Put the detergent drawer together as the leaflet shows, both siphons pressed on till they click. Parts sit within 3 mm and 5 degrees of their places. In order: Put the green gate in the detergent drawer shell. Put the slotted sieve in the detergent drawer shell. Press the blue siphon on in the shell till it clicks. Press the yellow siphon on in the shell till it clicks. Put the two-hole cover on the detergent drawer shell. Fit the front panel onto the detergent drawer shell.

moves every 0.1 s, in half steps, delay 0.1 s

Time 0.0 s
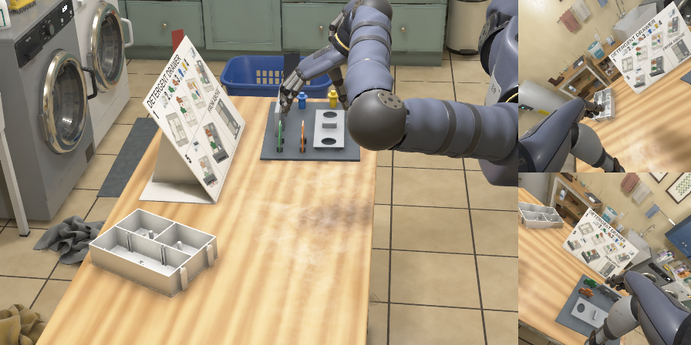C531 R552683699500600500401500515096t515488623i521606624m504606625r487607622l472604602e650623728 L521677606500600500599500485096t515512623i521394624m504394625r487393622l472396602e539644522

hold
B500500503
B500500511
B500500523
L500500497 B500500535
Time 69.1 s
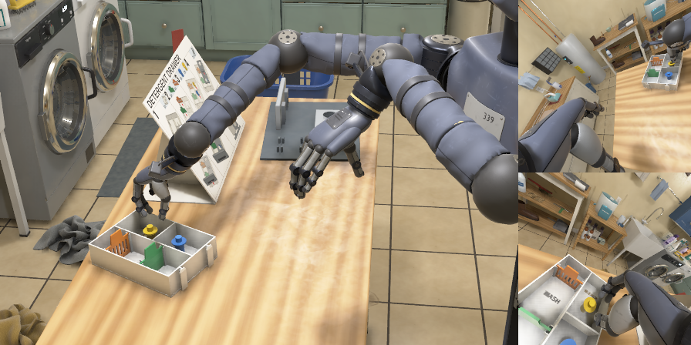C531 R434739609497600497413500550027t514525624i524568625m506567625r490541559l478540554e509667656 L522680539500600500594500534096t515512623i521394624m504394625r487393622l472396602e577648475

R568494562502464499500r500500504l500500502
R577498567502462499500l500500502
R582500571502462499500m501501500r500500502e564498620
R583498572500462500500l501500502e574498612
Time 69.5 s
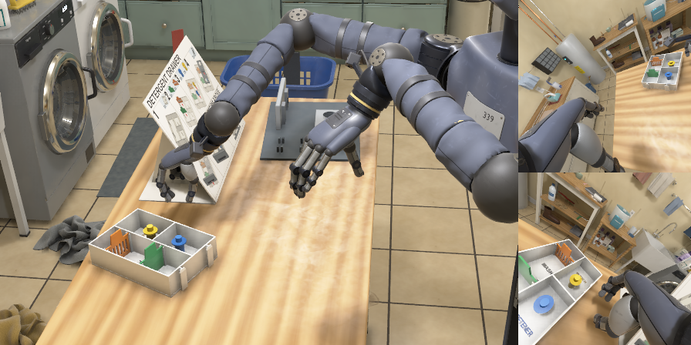C531 R448737622498600497404499527030t514524624i524569625m506569625r490540565l478539557e518664680 L522680540500600500594500534096t515512623i521394624m504394625r487393622l472396602e577648475

R585498571500460500500r500500501
R583498572502460499500
R582498573502462499500
R579498576500462500500
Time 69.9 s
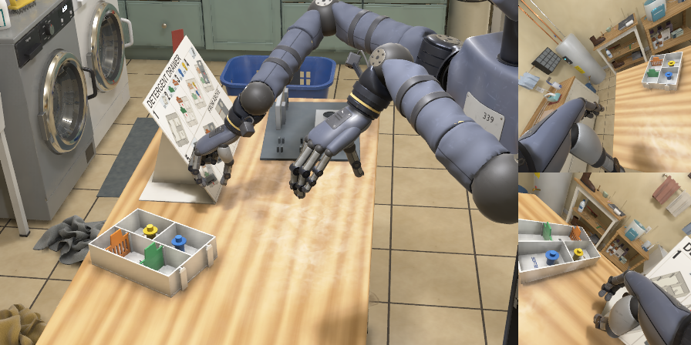C531 R466737637498600497400498499030t514524624i524569625m507570625r490540566l479539559e536666703 L522680540500600500594500534096t515512623i521394624m504394625r487393622l472396602e577648475

R577498577500462500500
R577498580500462497500
R574498579502460499500
R572500581502460499500e627548531
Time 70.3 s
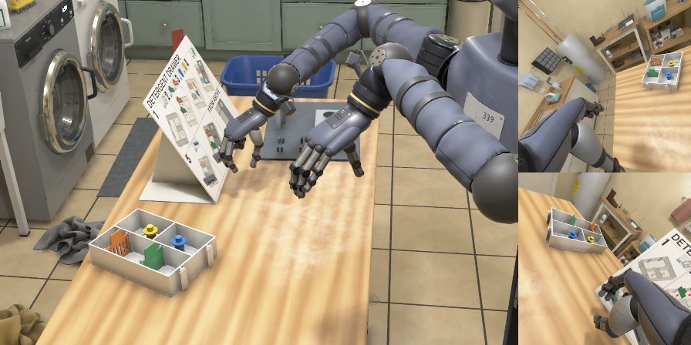C531 R483736653499600497404498471030t514524624i524569625m507570625r490540566l479539559e562675719 L522680540500600500594500534096t515512623i521394624m504394625r487393622l472396602e577648475

R572500584502462499500e618546515
R569498586502462499500
R565498588502460499500
R565500588502460499500e581526493
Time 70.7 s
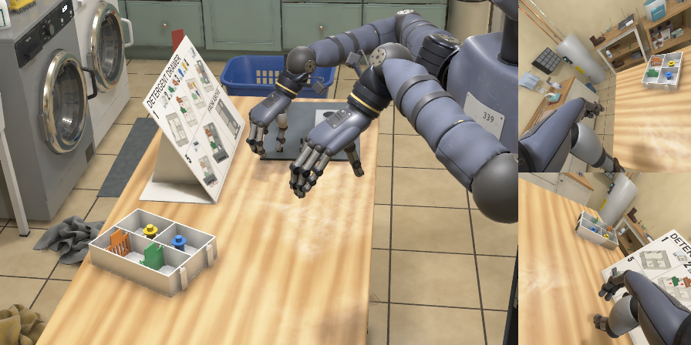C531 R498736670499600498416498445030t514524624i524569625m507570625r490540566l479539559e588684723 L522680540500600500594500534096t515512623i521394624m504394625r487393622l472396602e577648475

R564500590502460499500e567530489
R561498592502460499500
R559498593500462497500
R559498596500462497500
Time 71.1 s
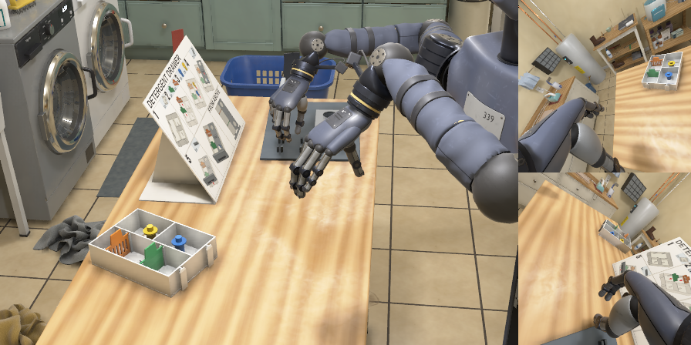C531 R512735689499600499436498424030t514524624i524569625m507570625r490540566l479539559e604690721 L522680540500600500594500534096t515512623i521394624m504394625r487393622l472396602e577647475

R559498596502460499500e515504496
R559498596502460499500e506504498
R556498593503460498500
R554498590503460498500
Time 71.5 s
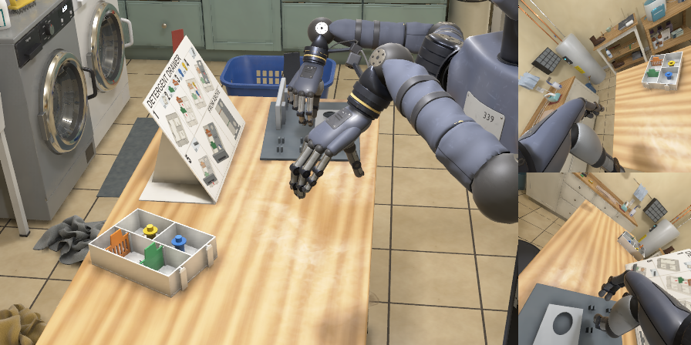C531 R525735709498600499460498409030t514524624i524569625m507570625r490540566l479539559e609691719 L522680540500600500594500534096t515512623i521394624m504394625r487393622l472396602e577648475

R548502582502464496500
R540506568502468496500
R531516550502476496500
R521528534
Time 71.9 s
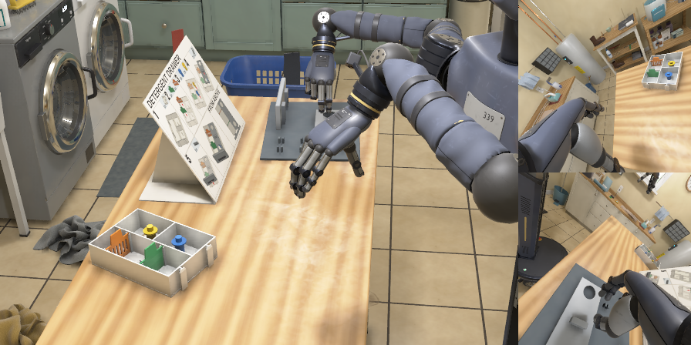C531 R536735726499600499485499401030t514524624i524569625m507570625r490540566l479539559e607688720 L522680540500600500594500534096t515512623i521394624m504394625r487393622l472396602e577648475

R511532521
R505524509
R500514503
R499508498
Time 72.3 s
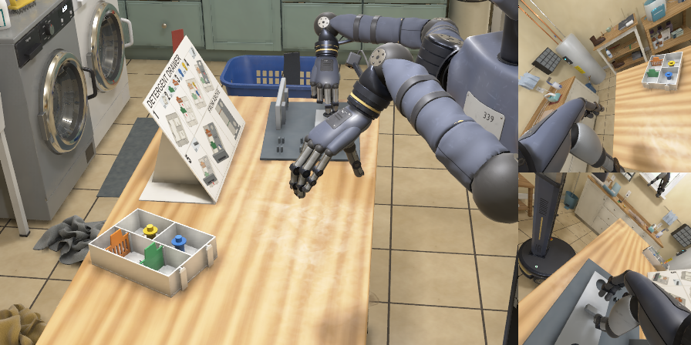C531 R539741731500600500490500401030t514524624i524569625m507570625r490540566l479539559e606689721 L522680540500600500594500534096t515512623i521394624m504394625r487393622l472396602e577648475

R499504498
hold
hold
R497518500501498502500t501503500i499497500m500496500
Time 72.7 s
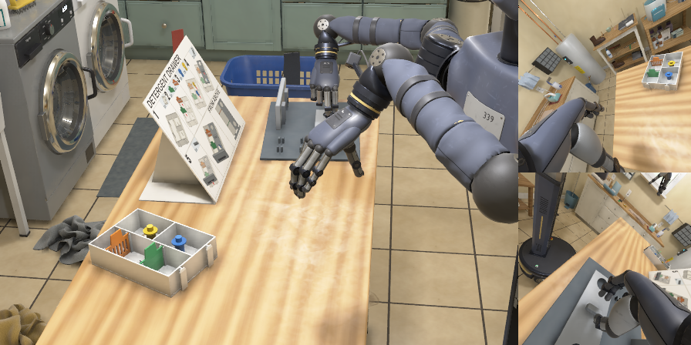C531 R539742731500600500489500401030t514524624i524569625m507570625r490540566l479539559e606689721 L522680540500600500594500534096t515512623i521394624m504394625r487393622l472396602e577648475

R493536498t501504500i499495500m500494500
R493542498t500504500e490520497
R496538498t500504500i500495500m500494500e493518498
R500524500t500503500i500495500m500494500
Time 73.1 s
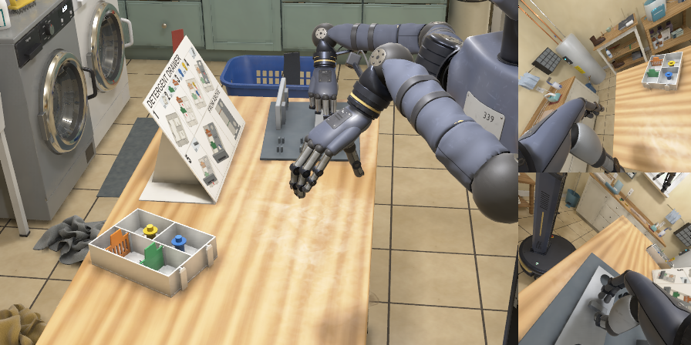C531 R538750731500600500490500400022t515528624i523565625m507564626r490540566l479539559e605691720 L522680540500600500594500534096t515512623i521394624m504394625r487393622l472396602e577648475

Rt500503500i500495500m500494500
Rt500503500i500495500m500494500
Rt500504500i500495500m500494500
Rt500504500i500495500m499494499
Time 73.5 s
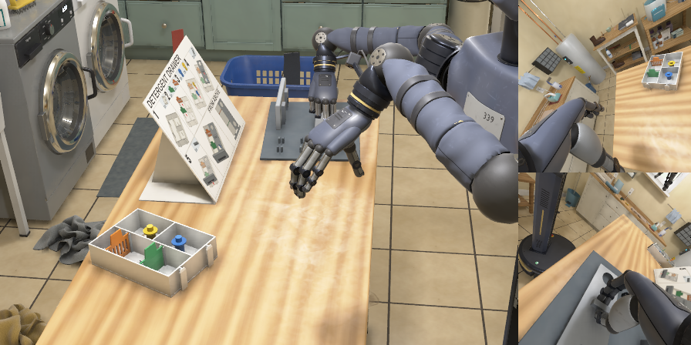C531 R538751731500600500490500400012t515531624i523559625m507557626r490540566l479539559e604692720 L522680539500600500594500534096t515512623i521394624m504394625r487393622l472396602e577648475

Rt500499500i500495500m499499499
Rt500501500i500499500m499497499
Rt500506498i500498499m500496498r500500499
Rt501512497i499497498m500494498r500500497l500500498
Rt501514496i499495498m500493497
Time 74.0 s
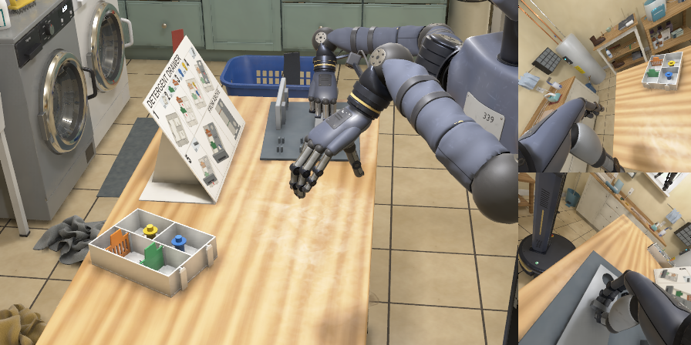C531 R538751731500600500490500400009t515531625i524556626m506555626r490540566l479539559e604692720 L522680540500600500594500534096t515512623i521394624m504394625r487393622l472396602e577648475

Rr500500497l501500497
Rr500500497
Rl501501498
Rr500500497l500500498
R500496500
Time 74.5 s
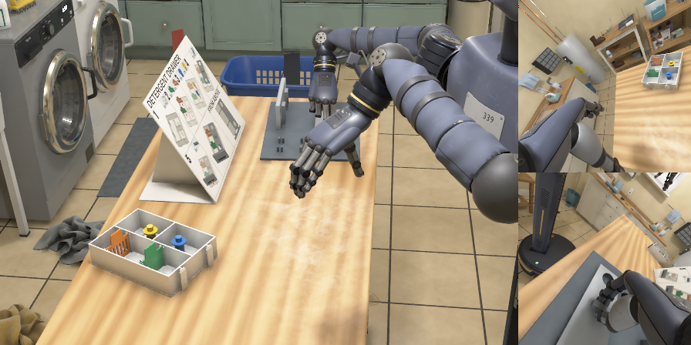C531 R538751731500600500490500400008t515533624i524555625m507555626r490540561l479540555e604692720 L522680540500600500594500534096t515512623i521394624m504394625r487393622l472396602e577648475

R499482496i499495498r500500497l500500498
R497466487500502500500
R491464469500506500500
R485470451500514500500r500501498l500501498
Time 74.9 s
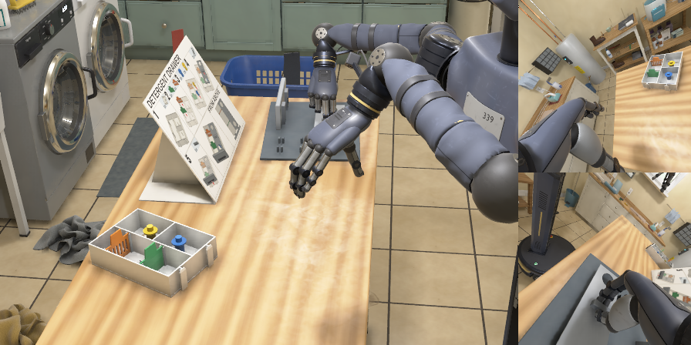C531 R537747729500600500489500401007t515533624i524555625m507555626r490540558l479540553e605691720 L522680540500600500594500534096t515512623i521394624m504394625r487393622l472396602e577648475

R478478436498524501500
R475484425498532501500
R473488412500536500500r499501499l500501499
R470490402500538500500e523512490
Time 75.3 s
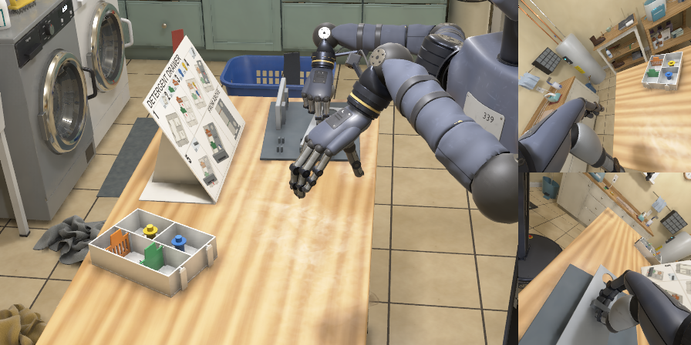C531 R532743715500600501471501404007t515533624i524555625m507555626r490541557l478541551e610691719 L522680540500600500594500534096t515512623i521394624m504394625r487393622l472396602e577648475

R468490399498538501500e517510492
R466488397498536501500r500502499e508504497
R468488399498536501500e500498500
R465488398498538501500e488496504
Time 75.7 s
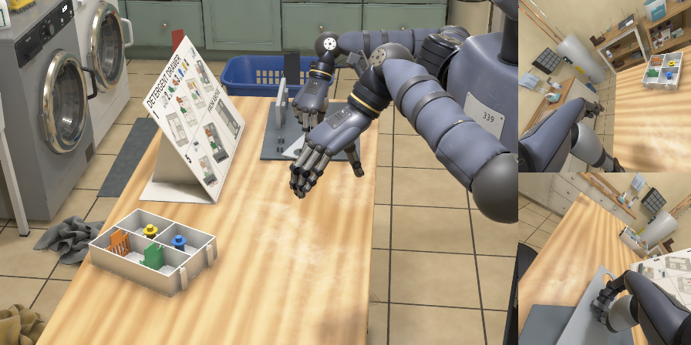C531 R525741693500600501446501416007t515533624i524555625m507555626r490542556l478542551e614693718 L522680540500600500594500534096t515512623i521394624m504394625r487393622l472396602e577648475

R462488401498538501500e473488511
R460490402498538501500e455484514
R455490406500536500500e435484517
R452488408501536502500e415486515
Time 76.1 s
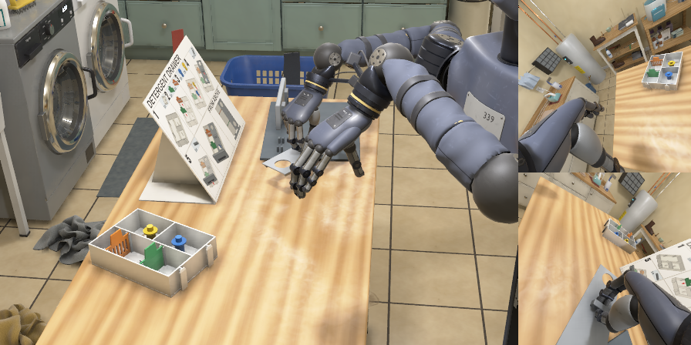C531 R517738672501600500425501434007t515533624i524555625m507555626r490543556l478542551e608690720 L522680540500600500594500534096t515512623i521394624m504394625r487393622l472396602e577648475

R447488412500538503500e396480509
R444488414498538501500e380472504
R441488417498538501500e362452495
R436488420501538502500e350434482
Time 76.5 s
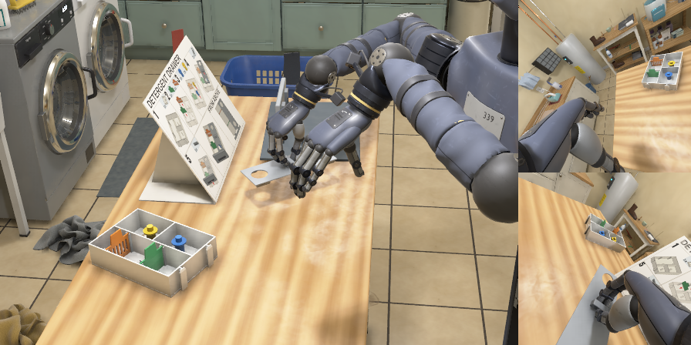C531 R505736654500600501410501456007t515533624i524555625m507555626r490543556l478542551e586685723 L522680540500600500594500534096t515512623i521394624m504394625r487393622l472396602e577648475

R435488422500538500500
R431488424498538501500
R427488428498538501500
R424488430500538500500
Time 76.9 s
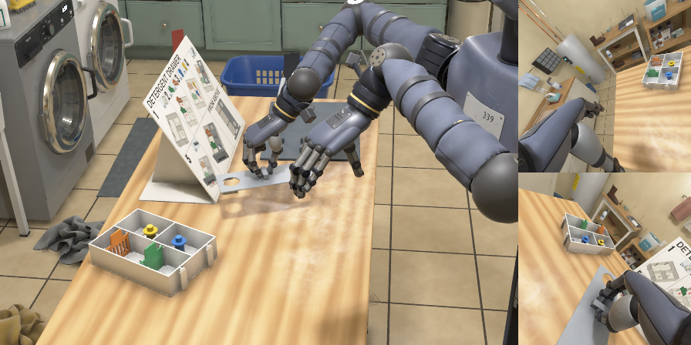C531 R491734638500600501402500482007t515533624i524555625m507555626r490543556l478542551e554671715 L522680540500600500594500534096t515512623i521394624m504394625r487393622l472396602e577648475

R420488433500538500500
R416488433498538501500
R416488436498536501500
R414488437501536502500
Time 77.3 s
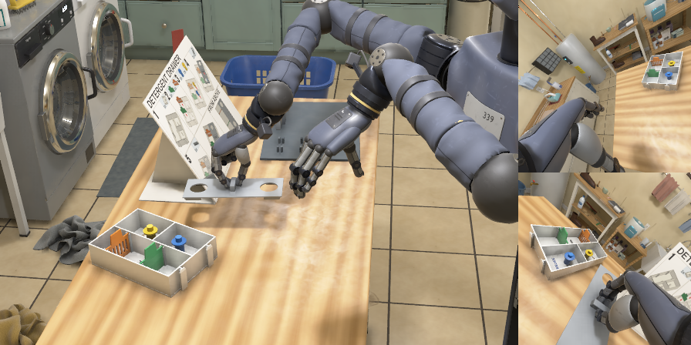C531 R473731623501600500400501510007t515533624i524555625m507555626r490543556l478542551e530662696 L522680539500600500594500534096t515512623i521394624m504394625r487393622l472396602e577648475

R412486439501536502500
R414488440500536500500
R419490444500536500500
R427490448501536502500e464500391
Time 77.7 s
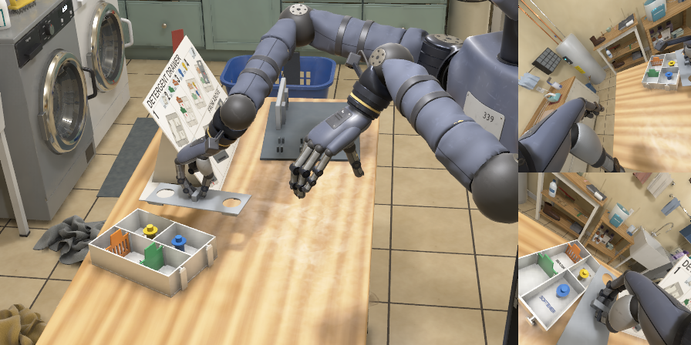C531 R454729611501600500407501536007t515533624i524555625m507555626r490543556l478542551e515661674 L522680539500600500594500534096t515512623i521394624m504394625r487393622l472396602e577648475

R439496456500532503500e475502405
R452502467500524503500
R465514477500514500500
R475520484
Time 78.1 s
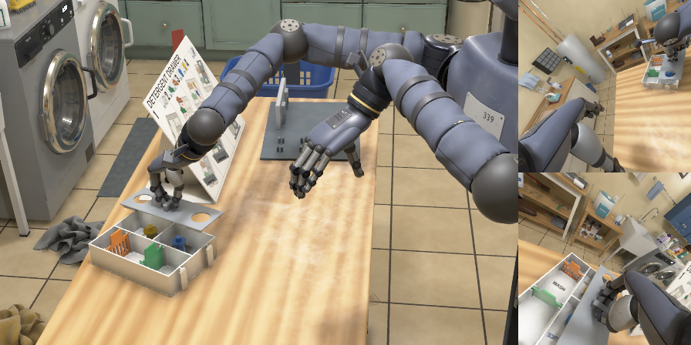C531 R442729602501600500416501555007t515533624i524555625m507555626r490543556l478542551e509662654 L522680539500600500594500534096t515512623i521394624m504394625r487393622l472396602e577647475

R487522493
R496514498
R501508502
R501504502500500503500
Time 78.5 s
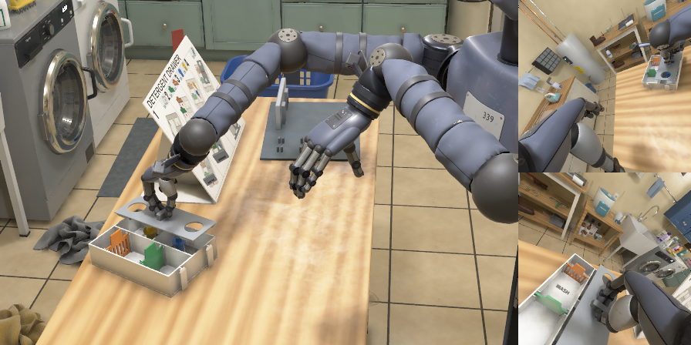C531 R439733600501600500417501555007t515533624i524555625m507555626r490543556l478542551e508665649 L522680540500600500594500534096t515512623i521394624m504394625r487393622l472396602e577648475

hold
hold
hold
R498500501
R494500502503498500500
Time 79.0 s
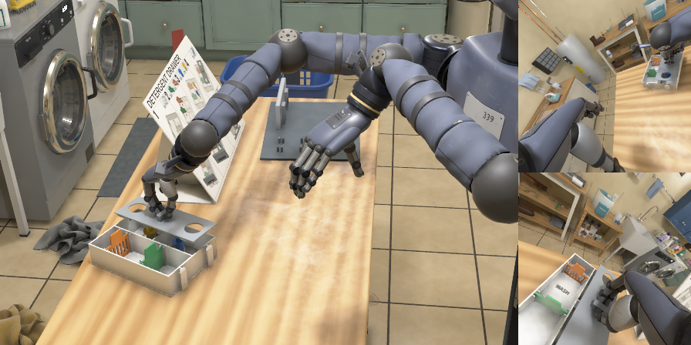C531 R439734601500600500417500555007t515533624i524555625m507555626r490543556l478542551e508666649 L522680539500600500594500534096t515512623i521394624m504394625r487393622l472396602e577648475

R492502503504496499500
R492504503504498499500
R496508501
R498510501501500502500
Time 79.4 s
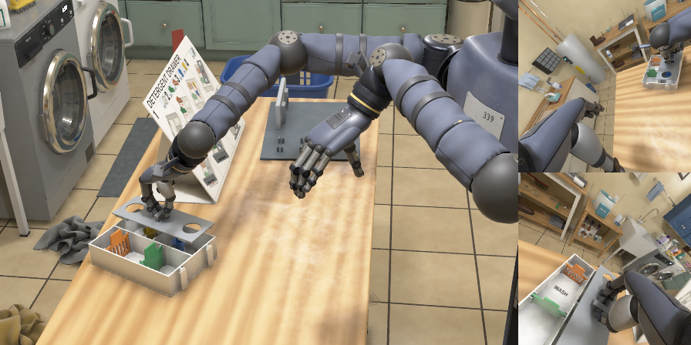C531 R437734601500600503416499554007t515533624i524555625m507555626r490543556l478542551e508666648 L522680539500600500594500534096t515512623i521394624m504394625r487393622l472396602e577648475

R500510500
R500510500
R502510499
R502512499
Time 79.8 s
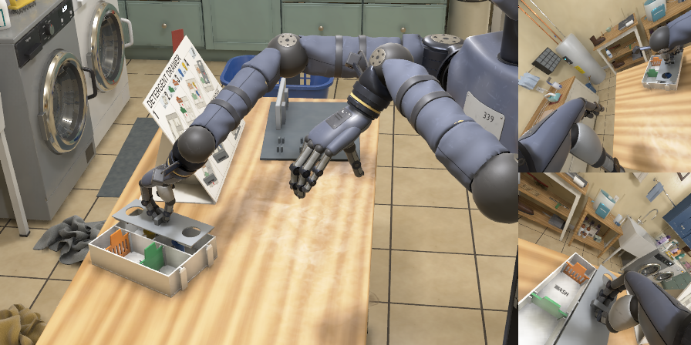C531 R437737601500600503416498554007t515533624i524555625m507555626r490543556l478542551e508667647 L522680540500600500594500534096t515512623i521394624m504394625r487393622l472396602e577648475

R500512500
R500510500
R500510500
R502512499
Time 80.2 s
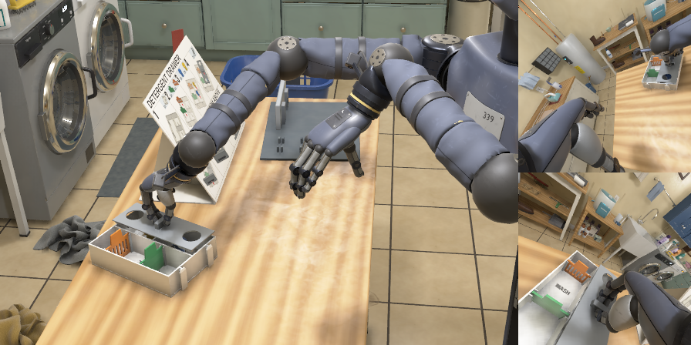C531 R437739601500600503416498554007t515533624i524555625m507555626r490543556l478542551e508669647 L522680539500600500594500534096t515512623i521394624m504394625r487393622l472396602e577648475

R500510500
R498508501
R498508501
R500508503
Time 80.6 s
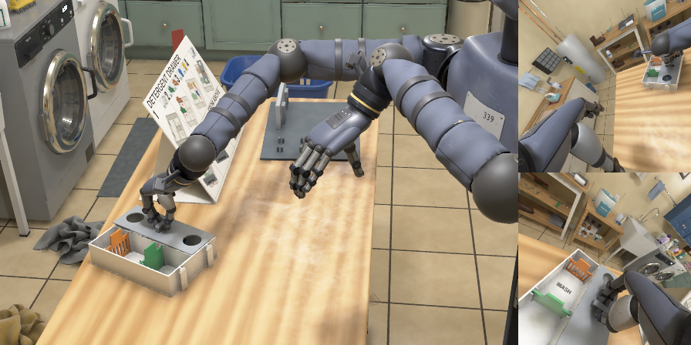C531 R437741601500600503416498554007t515532624i524555625m507555626r490543556l478542551e508670647 L522680539500600500594500534096t515512623i521394624m504394625r487393622l472396602e577648475

R500508503m499495498
hold
R498504501
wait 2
R498500501t501506498i499497499m500497499
R498496501t501500500i500499500m500499500
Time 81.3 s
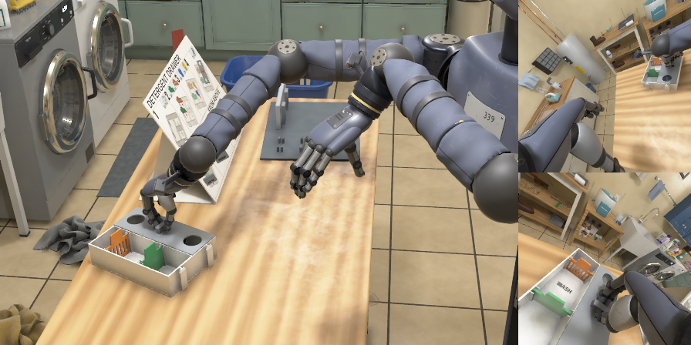C531 R437742601500600503416498554007t515532624i524555625m506555626r490543556l478542551e508671647 L522680539500600500594500534096t515512623i521394624m504394625r487393622l472396602e577648475

R498494501t500499500i500502500m500501500
Rt500498500i500503500m500503500
R500492500t500497500i500505500m500505500
R500490500t500494499i500509500m500511499r500499502l500499501e502486499
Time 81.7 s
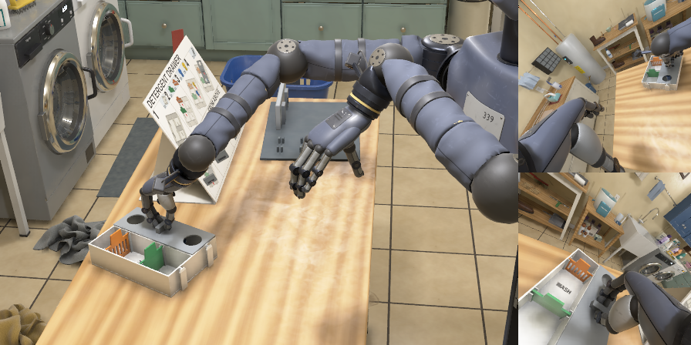C531 R437741601500600503416498554013t515529625i524557625m506557626r490543556l478542551e508670647 L522680539500600500594500534096t515512623i521394624m504394625r487393622l472396602e577648475

R500490500i500508500r500496503l501497503e501490502
R502492499t500498500r500499505l501498505e500494500
R501494502t500502500m500502500r500499504
Rr500500507l500500503
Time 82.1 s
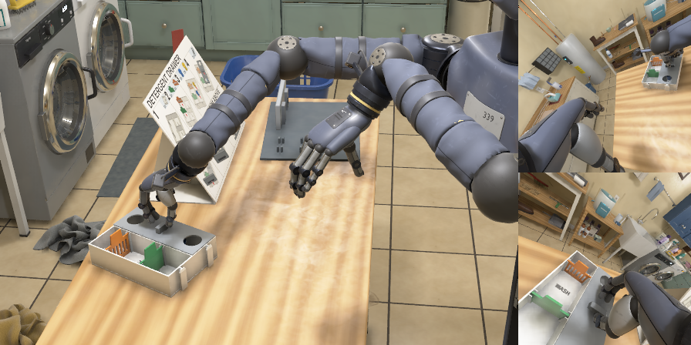C531 R437739601500600503416498554026t515525624i524566625m506567625r490541560l479539554e508668647 L522680540500600500594500534096t515512623i521394624m504394625r487393622l472396602e577647475

R500498500t500502500r500499505l500501503
Rr500500504l500500503
hold
Rr500500501
R500496500t500496500i500504500m500504500l500500501
